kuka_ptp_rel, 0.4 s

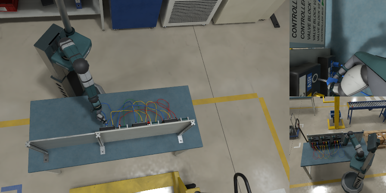R joints 32 55 116 -30 151, 545 -296 1077, 93 -23 -29, -34 -24 -91, 2, tips 18 34 124, 16 58 126, 7 45 63. Torso joints 936. Base. Camera 862 -642 2802, -8 38 -92, 89 45 11

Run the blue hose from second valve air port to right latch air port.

GRIP(0.2)
